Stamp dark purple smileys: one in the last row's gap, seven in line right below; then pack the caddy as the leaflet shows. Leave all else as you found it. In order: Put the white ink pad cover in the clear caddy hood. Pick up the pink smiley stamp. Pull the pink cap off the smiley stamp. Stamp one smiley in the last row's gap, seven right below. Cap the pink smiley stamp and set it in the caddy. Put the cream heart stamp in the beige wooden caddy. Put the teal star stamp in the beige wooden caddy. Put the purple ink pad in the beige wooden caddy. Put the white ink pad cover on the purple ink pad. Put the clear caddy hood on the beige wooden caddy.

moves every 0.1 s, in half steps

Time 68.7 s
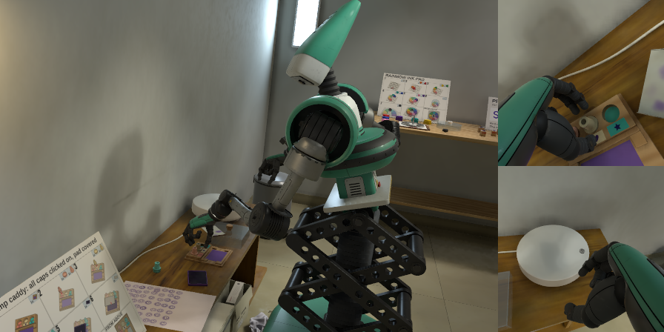C515 R535652756468591472434500575028t515517624i515577625m506543574r490541566l478539559e646587729 L477691672498600502597502476038t515480625i524427625m506426625r490461564l478461559e533630586

L486458481498502500500r500500502
L472470461r500499501e479492466
L456482441498502498500r500499501
L443488426498502496500r500499501
L438494419498502496500
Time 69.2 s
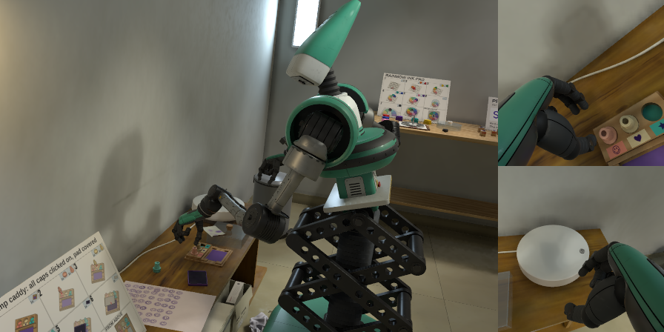C515 R535652756468591472434500575028t515517624i515577625m506543574r490541566l478539559e646587729 L467685659500600501597500475038t515480625i524427625m506426625r490460566l478461559e529629576

L436496419
L438502417498502498500
L438504417498502496500e477476451
L441508422498502496500e476476457
L447508430
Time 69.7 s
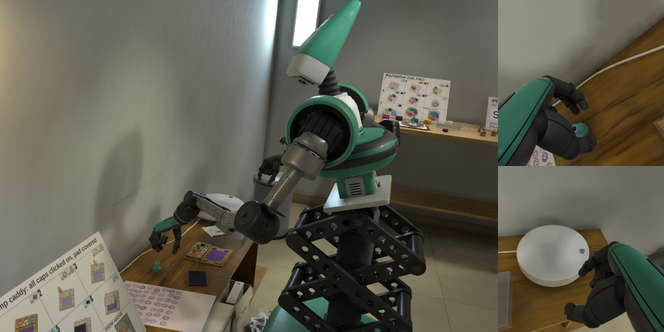C515 R535652756468591472434500575028t515517624i515577625m506543574r490541566l478539559e646587729 L451686638503600500596497473038t515480625i524427625m506426625r490460566l478461559e523623564

L459508446498502498500
L472504463
L486500480
hold
hold
hold
